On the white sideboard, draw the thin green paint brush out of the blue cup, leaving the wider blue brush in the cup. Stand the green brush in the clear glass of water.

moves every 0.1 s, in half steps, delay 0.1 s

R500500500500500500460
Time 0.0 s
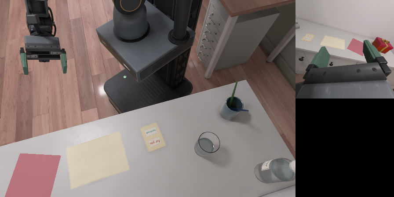C563 R420617333531507405415457469094e441540394

R509500491502498501460
R525502480503494504460
R547504462503488506460
R567504446506484510460
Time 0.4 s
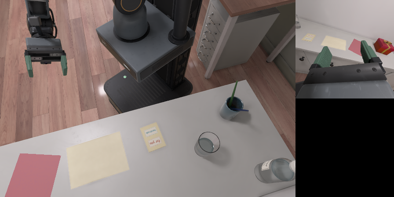C563 R424617330534508406417456466077e443539393

R582504440508482511464
R591504441508480511500
R595504445508480511500
R599502450507480513500
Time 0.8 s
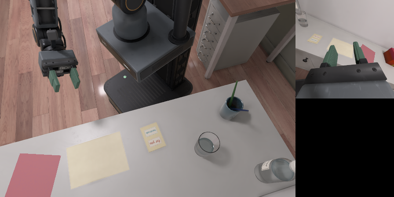C563 R441618317546516412426452453041e450537387

R603502459508480514500
R605502467509480512500
R609500474508480511500
R609500481507478513500
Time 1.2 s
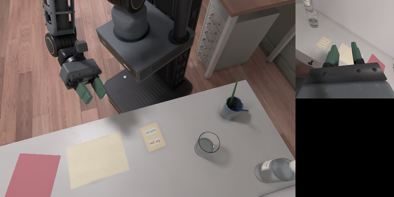C563 R467619308557527422440449438037e463534385

R609502490507478513500
R609502497509480512500
R612502505509480512500
R612502512508480511500
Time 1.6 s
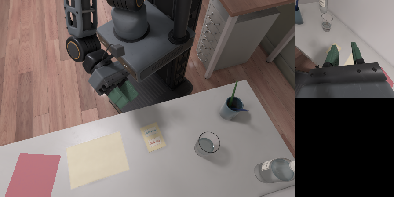C563 R490619307565537434456448427037e472532387

R609502518508478511500
R609504522507478513500
R608504528507480513500
R606506532508480511500
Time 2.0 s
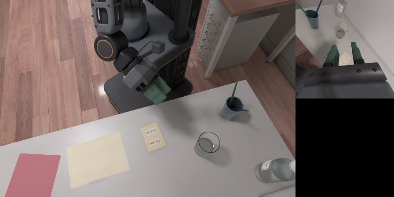C563 R511620311570545444470448420037e477531390

R604508535509478512500
R606510536509478512500
R606512536508480511500
R603516537508480511500
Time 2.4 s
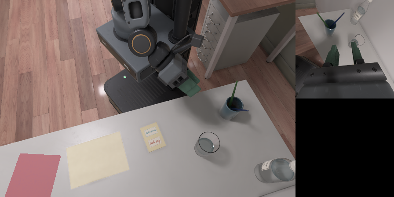C563 R534622318573554458487451414037e482531392

R601518536508480511500
R598522534508480511500
R583520528506482510500
R562516521505486507500
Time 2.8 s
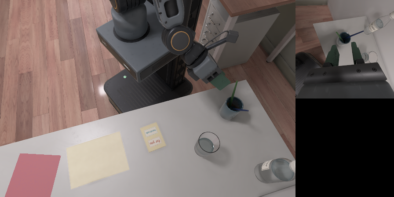C563 R557627327573563473506456411037e490533388

R537510512
R514504503502498501500
hold
hold
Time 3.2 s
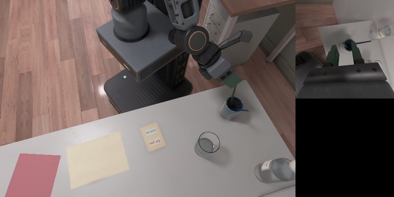C563 R561628328572565476509457410037e493534386

R503502499
R511514497500498500500
R522526494
R530534492499498502500
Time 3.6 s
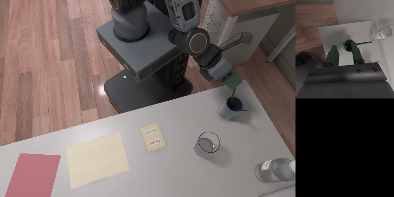C563 R563630328572565477510457410037e494534385

R532534493497500501490
R527528492
R519518495500500500500
R508508498
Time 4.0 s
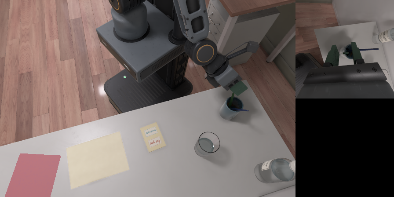C563 R570637326572565477510457411028e501539378

hold
R500500500
R500500500500500500474
hold
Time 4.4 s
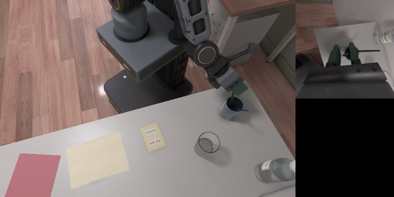C563 R570637326572565477510457411018e501539378

R500500500
hold
hold
hold
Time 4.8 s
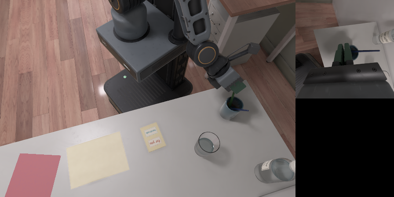C563 R570637326572565477510456411004e501539378

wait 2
R501482507
R501460514
R500440521
R500430525
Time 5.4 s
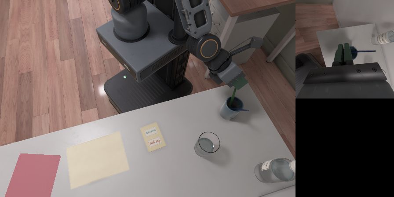C563 R570630328572565477510457411004e497536384

R500422525501502498500
R498422520501504498500
R492428507501506498500
R484436491504508497500
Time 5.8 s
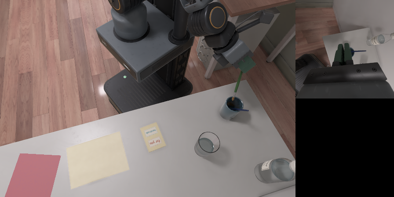C563 R569614332572565475508457410004e489531395

R474450472504510497500
R468462455504510497500
R461474439504510497500
R453486425504510497500
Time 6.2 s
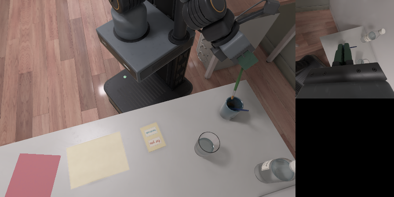C563 R564605325572564472501459409004e485530398

R448496416504512497500
R448502413504514497500
R449508414504514497500
R453514421504512497500
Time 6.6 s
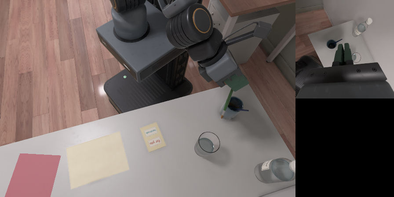C563 R551605305570564468491463408004e486532388

R466520442504510497500
R479522463501508498500
R491514483
hold
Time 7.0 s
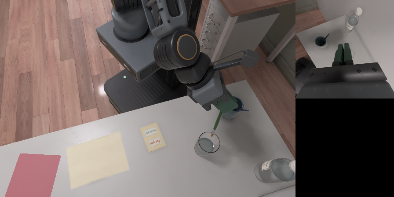C563 R546609296569563465486464408004e487534382

R500500500
hold
R500502500
R499518497
R498538492
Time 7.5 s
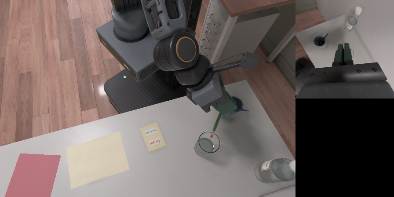C563 R546609296569563465486464408004e487534381

R496558486
R494570485
R496574486
R498568487
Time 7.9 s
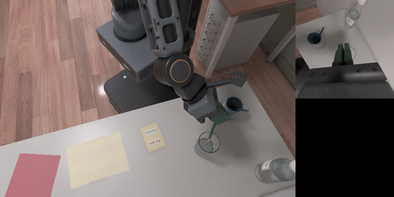C563 R546622293569563465486464408004e489538374

R499552490
R498538492
R498524495
R499516497500500500526
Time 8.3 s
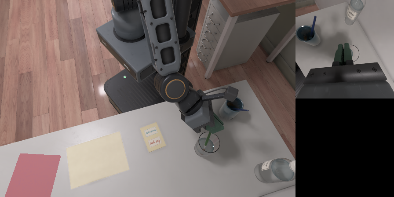C563 R545633291569563465486464408004e492542366

R501508498
hold
R500500500
hold
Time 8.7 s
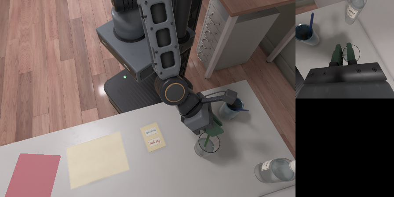C563 R545634290569563465486464408019e492544365

hold
hold
hold
R483484509500500500515
R465466517500500500540
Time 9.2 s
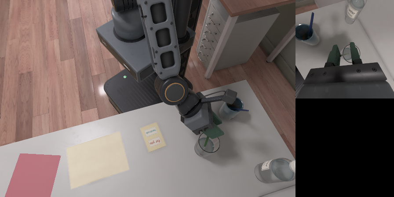C563 R545634291569563465486464408030e492544365

R452448524500500500540
R452440524500500500540
R461442520500500500540
R473454515502500501540
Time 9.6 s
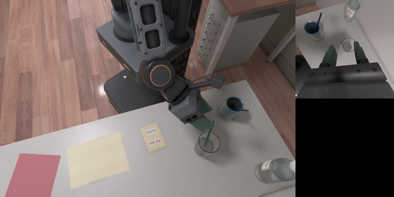C563 R535622296569563464486464408058e485536376

R487476507502500501536
hold
R498500499
hold
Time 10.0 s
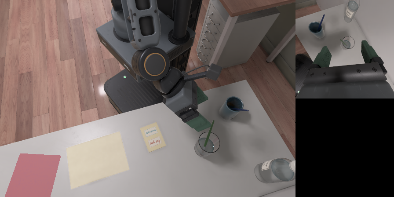C563 R533619297569564465486464408089e484535379

hold
hold
hold
hold
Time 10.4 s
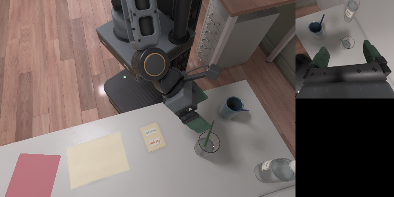C563 R533618297569564465486464408094e484535379

hold
hold
hold
hold
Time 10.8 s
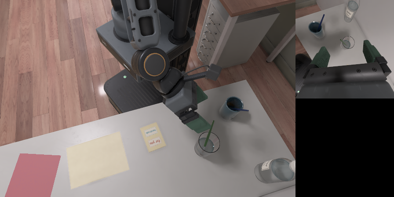C563 R533618297569564465486464408094e484535379

done
